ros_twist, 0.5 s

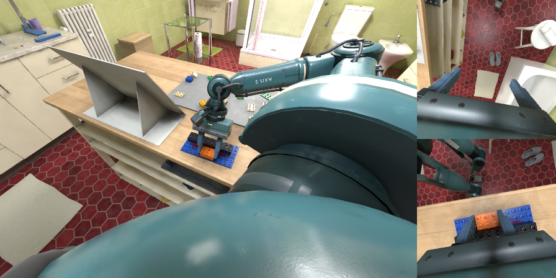R 289 -287 38, -12 36 -92, 95 33 0, 47. L 611 238 317, 0 0 -100, -25 97 0, 110. Base. Head -48 49. Camera 81 -58 462, 44 -48 -76, -74 -67 0

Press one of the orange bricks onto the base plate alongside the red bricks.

right_twist: {linear: {x: 0.003, y: -0.005, z: -0.008}, angular: {x: 0.00, y: 0.00, z: 0.00}}
right_gripper: {position: 0.037}
left_twist: {linear: {x: 0.000, y: 0.000, z: 0.000}, angular: {x: 0.00, y: 0.00, z: 0.00}}
left_gripper: {position: 0.110}
cmd_vel: {linear: {x: 0.000, y: 0.000}, angular: {z: 0.000}}
head: {pan: 0.00, tilt: 0.00}
